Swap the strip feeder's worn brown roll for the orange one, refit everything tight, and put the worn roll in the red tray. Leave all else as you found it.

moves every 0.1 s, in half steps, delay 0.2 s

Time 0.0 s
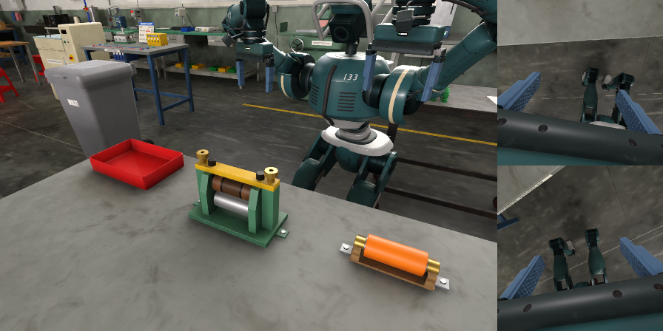C529 R504558472500600500432500573110e490517545 L576543398500600500432500573110e643510423

hold
B504499503
B513498509
B527496518
B540495527
B551494535
B558493540
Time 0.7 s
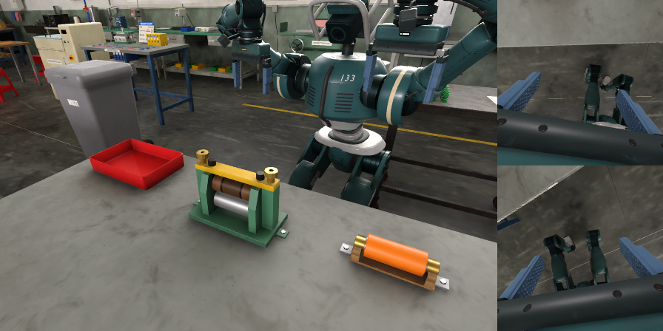C529 R498558462500600499428500570110e481517534 L574543391499600500428500570110e640510419

B563492543
B563492543
B560493541
B554493537
B546494532
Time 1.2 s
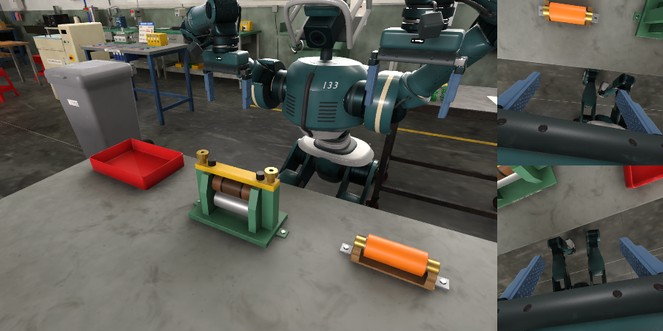C529 R483558427500600500419500558110e455517496 L568544369500600500418500558110e629510407

B535495524
B521497515
B508499506
hold
hold
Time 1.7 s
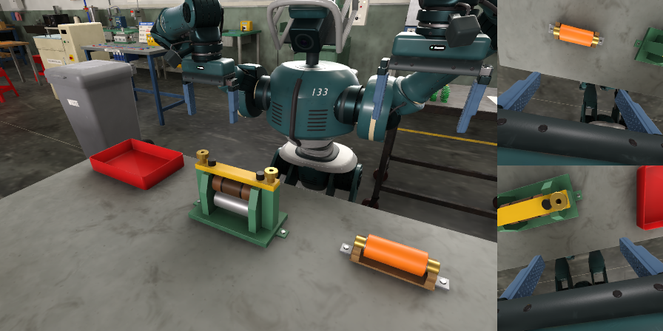C529 R478558409500600500414500552110e444517476 L567544358500600500414500551110e625510401

hold
hold
hold
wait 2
L504498500500498500500
L512496500499496503500
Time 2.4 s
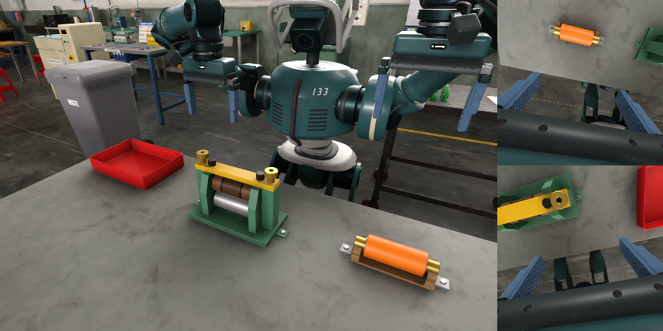C529 R478558410500600500414500552110e445517476 L567543358500600500414500551110e625510401

L521494500499494505500
L529494497497492506500
L536492498498490508500
L541492499497488511500e539512519
L547492501498486513500e545516522
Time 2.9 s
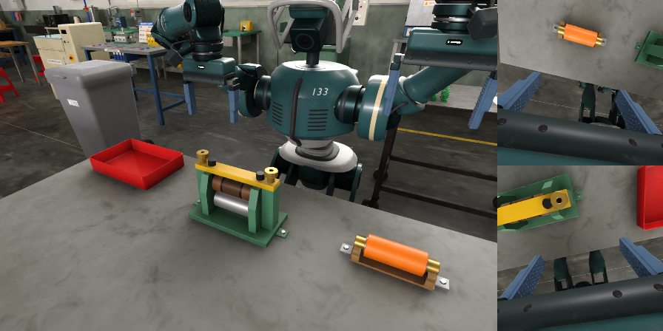C529 R478558410500600500414500552110e445517476 L573542358495600498411496546110e631512403

L549492502498484513500e550524522
L552496502497484515500e555532519
L553502504499484519500e559540522
L552506507500484521500e558546520
L548510507501486522500e556554516
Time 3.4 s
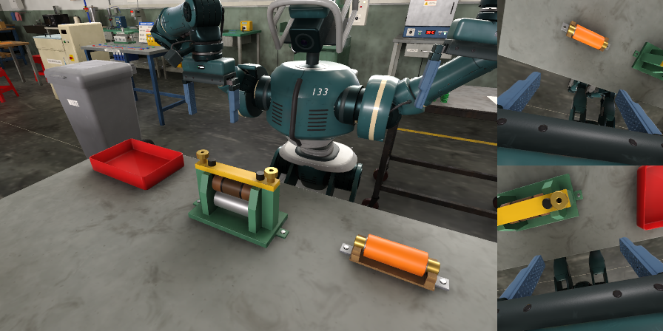C529 R478558410500600500414500552110e445517476 L586541359481598495407484534110e645520408

L542514508501488522500e554562513
L534520511502488524500e548570507
L524522509503492526500e542576501
L512524509503496526500e534578494
L499526510503498526500e524580486
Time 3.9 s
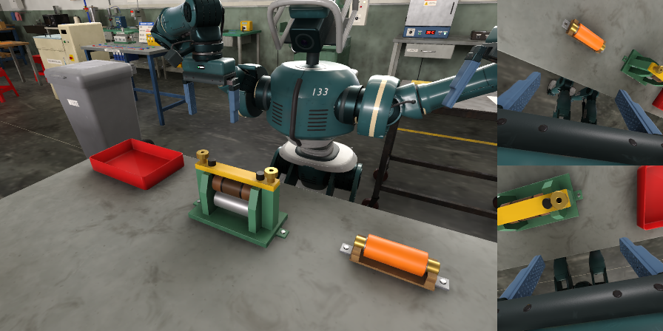C529 R478558410500600500414500552110e445517476 L596545361460592493410463523110e659537411

L486524512505502525500
L473520513505506525500
L460516514502510524500e491576457
L446510519500514521500e481568455
L436502525499518519500e471560450
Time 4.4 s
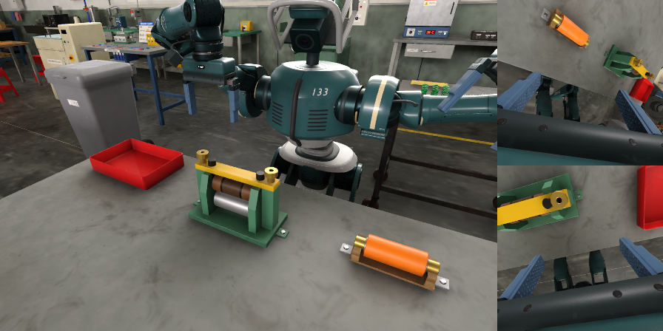C529 R478558410500600500414500552110e445517476 L591551364440580497422443525110e661559404

Re497498499 L429500529497520515500e459552441
L424498532495524512500
L416498539492530507500e438530432
L411506542488536500500e424518428
L409518546486540492500e417500432
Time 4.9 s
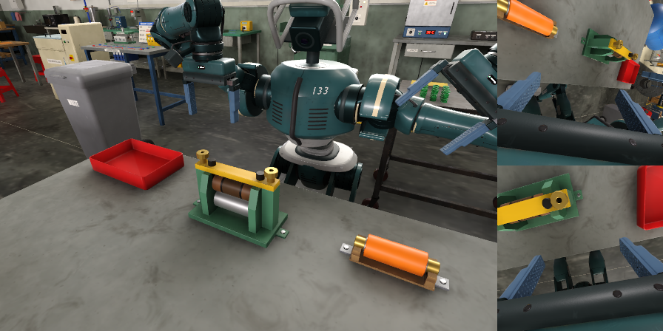C529 R478558410500600500414500552110e444516476 L572551372432573508436435541110e649571388

L413530545486542483500e417492440
L424540544483544478500e421480451
L435546540482542476500e426478460
L445548536481540474500e433476467
Re498500501 L453546534481538474500e434472473
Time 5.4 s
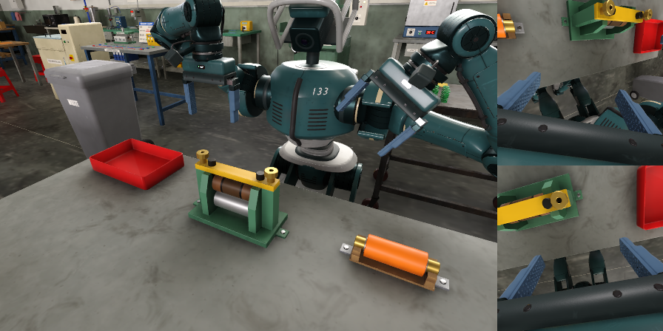C529 R478558410500600500414500552110e444517476 L550559384450584520449453572110e628569373

L461542532481536474500e435468480
L469540530481532474500e443468485
L476534526482528476500e447468489
L481530523481526479500e454470492
L485528518484524479500e456472495
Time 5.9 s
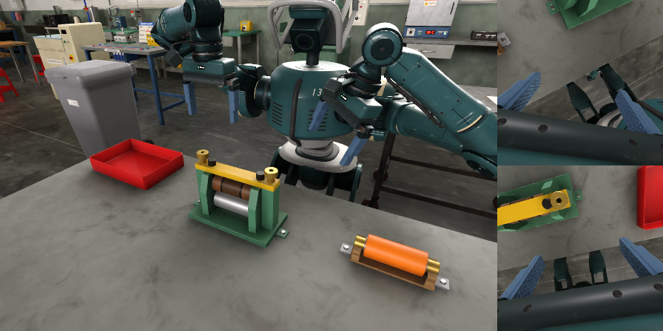C529 R478558410500600500414500552110e444517476 L540570392478596514467479592110e612561368

L489524513485520481500e462470499
L492520509486518483500e469474499
L495516507488514486500e475478501
L497512506491510489500e479486500
L499508505493508492500e486494499
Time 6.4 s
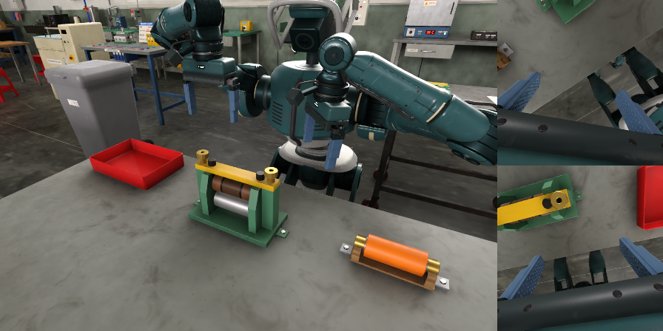C529 R478558410500600500414500552110e444517476 L537576395496600503482496598110e602554367

L499506503e491496501
L500502500499502498500e498496501
hold
hold
hold
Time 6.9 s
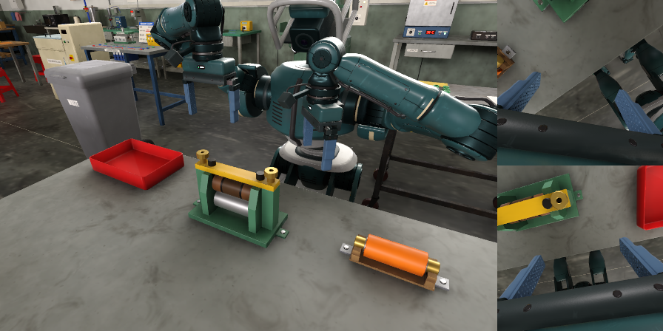C529 R478558410500600500414500552110e444517476 L537578396500600500486500599110e600553367

R499500498500520500460 L491492489500498500460e499486503
R496500498500544500460 L481482474500494500460e501470506
R495500496500574500460 L466470457500490500460e498448513
R495500496500598500460 L455460443500488500460e492436518
R493500495500610500460 L449452432500486500460e481432523
R493500495500614500467 L447452431499484503466e467450519
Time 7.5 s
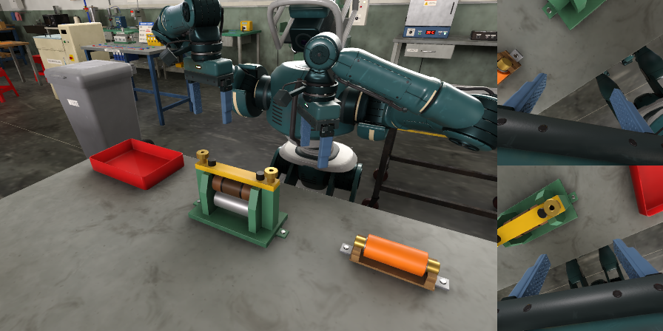C529 R477558409500600500441500581084e447514477 L532573389501600500481500598085e599543370

R493500495500614500500 L445460437498480501500e454470513
R493500495500614500500 L446474446498474501500e448482509
R492500493500612500500 L442494464498462501500e448488509
R492500493500614500500e512492500 L442512480498452501500
R493500495500614500500e498502497 L454520492500458500500
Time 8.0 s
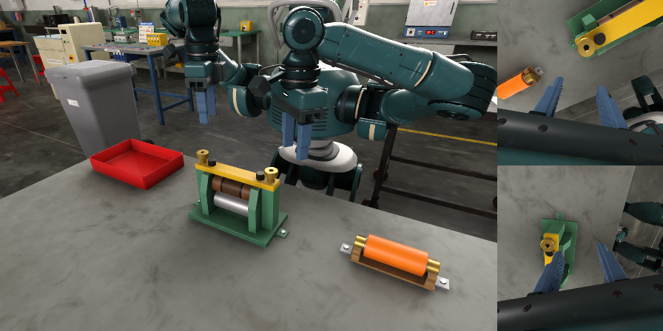C529 R475558408500600500539500592047e454507480 L518563374500600500462500593046e587534374

R493500495500614500500e495504496 L469516495500470500500
R493500495500614500500e501502497 L485508497
R494500494501614502500e500502496
R492500493501614502500e497504495
R493500492500614500500e502500496 L500500500500500500500
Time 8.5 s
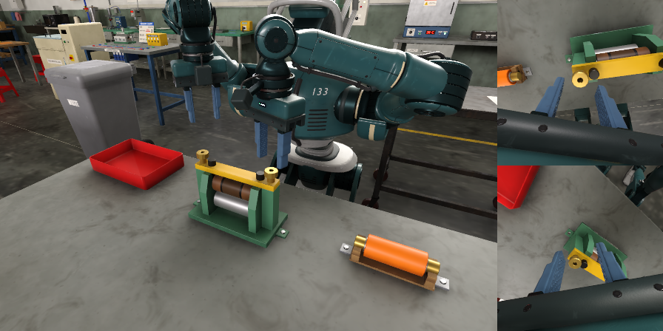C529 R473558406500600500599500513047e454508479 L509567372500600500439500579046e581534375

R493500495500614500500e503500498
R493500495501614502500e498502497
R493500495501614502500e500500496
R492500493500614500500e502500496
R494500494500614500500e500504496
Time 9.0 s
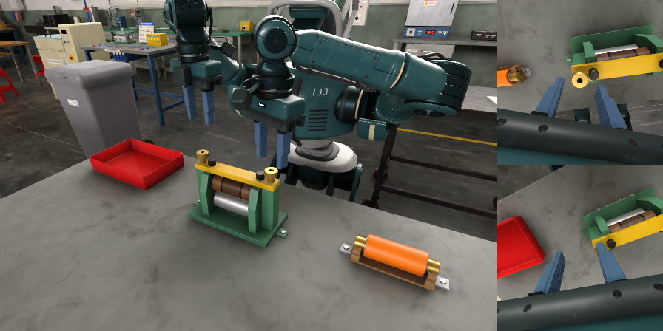C529 R471558405500600500561500421047e454508478 L509566372500600500439500579046e581534374

R493502492500612500500e500502496
R496506489500608500500e501502490
R499512482501600502500e512498484
R509526467501584502500e524498470
R516536456500568500500e530500460
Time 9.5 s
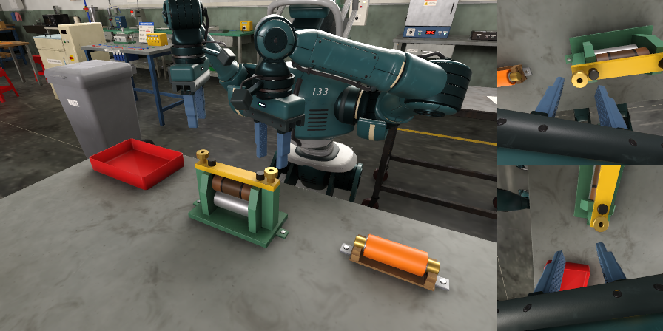C529 R470559403500600500466500406047e455508476 L509566372500600500439500579046e581534374

R516536461500548500500
R509526472500532500500
R505512485500516500500
R501504495
hold
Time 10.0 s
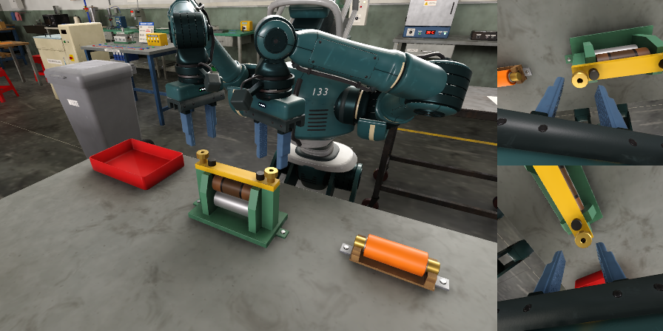C529 R473566394500600500426500433047e460509468 L509567372500600500439500579046e581534374

hold
R499514498499500498493 L500516500500500500493
R498530497 L500530500
R497538495 L499538498
R497534495498500501460 L499536498498498501461
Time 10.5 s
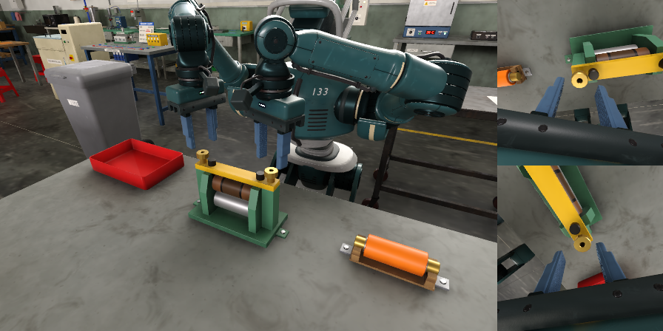C529 R473569393500600500425500433040e459510467 L509569372500600500439500579040e582536374

R499520498 L500522500
hold
hold
R500502500500492500500 L500502500502492499500
R500502500500450500500 L500502500502452499500
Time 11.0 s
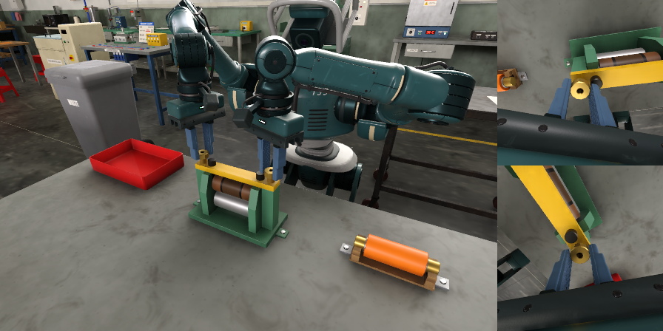C529 R472574392500600499425499433026e459510467 L509574371500600499438501579027e583538373

R500502500500404500500 L500502500500406500500
R500502500500380500500 L500502500500382500500e507480508
R501502502500376500500 L500502500502376499500
R501502502500376500500e476524495 L500502500503376501500
R501502502500376500500 L500502500501378502500
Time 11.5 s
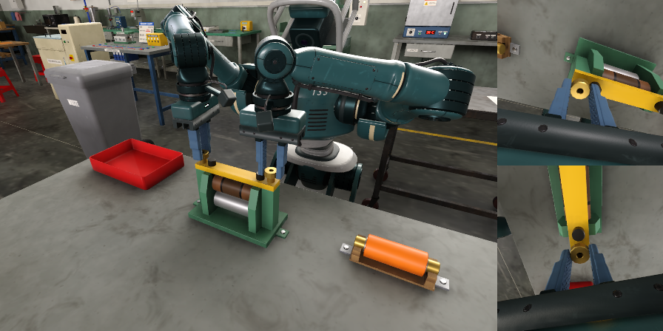C529 R472574392500600499484499401026e453516465 L509574371500600499403500523026e583534374

R501502502500374500500 L500502500500378500500e504478511
R501502502500374500500 L500502500500376500500
R501502502499376498500 L500502500500376500500
R499502503499376498500e482524497 L500502500502376499500e503476512
R499502503500376500500 L500502500502376499500
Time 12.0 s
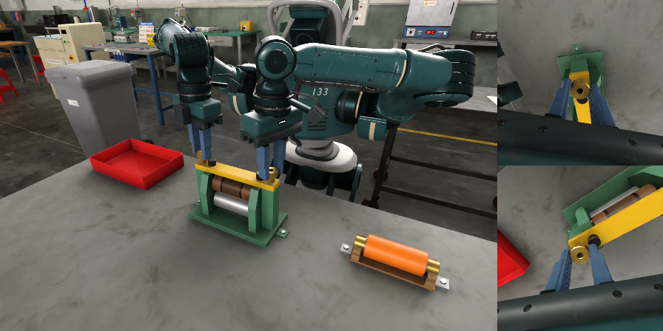C529 R472574392500600499582500442026e447523463 L509574371500600499437499422026e584529377

R499502503500374500500 L500502500502376499500
R499502503500374500500 L500502500502378499500
R498502504500376500500 L500502500502378499500e499474519
R498500504500376500500e491518496 L500502500502376499500
R498500504501376502500 L500502500502376499500
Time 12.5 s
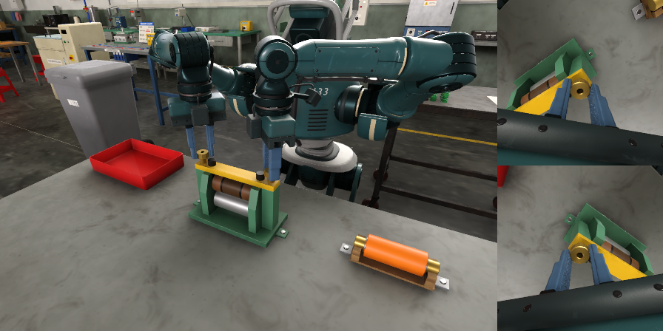C529 R473574392500600499588500548026e443529461 L509574371500600499542500409026e584523381

R497500502501376502500 L500502500502378499500
R497500502500376500500 L500502500502378499500
R497500502498376501500e491518496 L498502501502376499500e494470526
R497500502498376501500 L498502501502376499500
R496500500498376501500 L500502500500378500500
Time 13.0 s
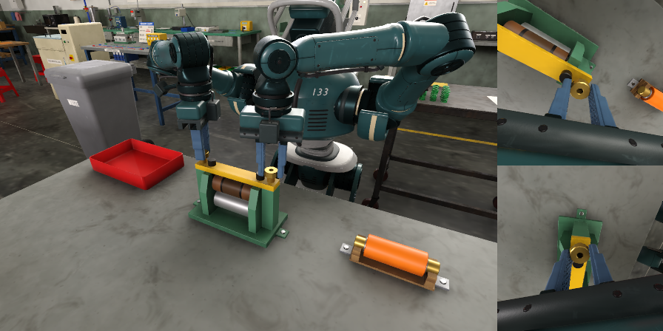C529 R473574392501600500495501600026e442534460 L509574371500600500600500498026e583516387

R496500500498374501500 L500502500500378500500e496486516
R497500499498376501500e495514496 L500502500502376499500
R497500499498386501500 L500500500502384499500
R497500499498426501500 L500500500502426499500
R497500499500480500510 L498500501500480500510
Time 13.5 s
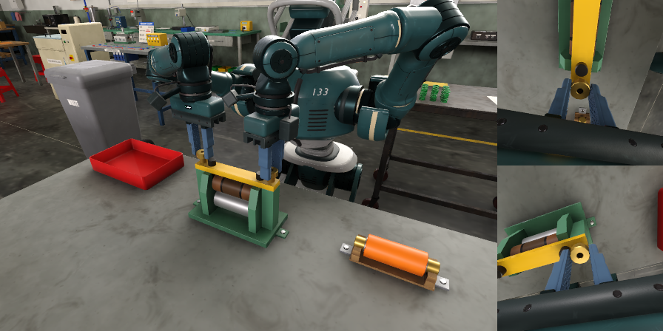C529 R473574393501600500408501539026e440539458 L509574371499600499545501589026e582510393

R497500499500546500500 L498502501500546500500
R497500499500596500500 L500502500499596498500
R500500500500618500500e505480509 L502500499499618498500
R503500501500622500500 L500498500500622500500
R501500502500622500500 L500500500500624500500
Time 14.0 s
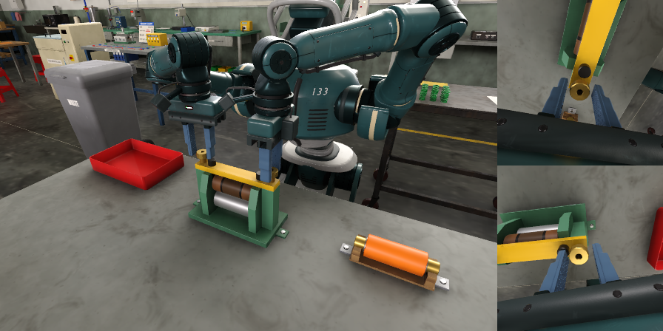C529 R472574392500600499420501560036e441537459 L509574371500600499565501576036e583514389

R500500500500624500500 L500500500498624501500
R500500500502624499500e507478508 L500500500498624501500e506522478
R502500499501622497500 L500500500498622501500
R500500500499624498500 L500502500500622500500
R500500500500624500500 L500502500500622500500
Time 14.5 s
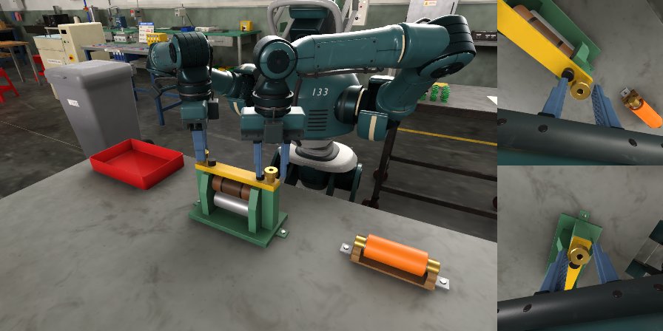C529 R472574393500600500518500598036e442532460 L509574371500600499597500474036e584521382

R500500500500622500500e512474509 L500500500498622501500e501522486
R500500500500622500500 L500500500498624501500
R500500500500622500500 L500500500500624500500
R500500500502624499500 L499500498500622500500
R500500500502624499500 L502502499498622501500e498518489
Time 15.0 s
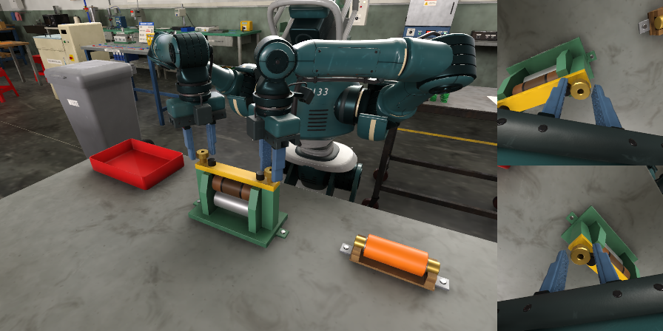C529 R472574393500600499596500526036e445526463 L509574372500600499519499402036e584528378

R500500500500622500500e518472508 L501500502498622501500
R500500500500622500500 L500500500500622500500
R500500500500622500500 L500500500500622500500
R500500500502622499500 L500502500500624500500
R503500501502624499500e525472507 L500500500498624501500e496516493
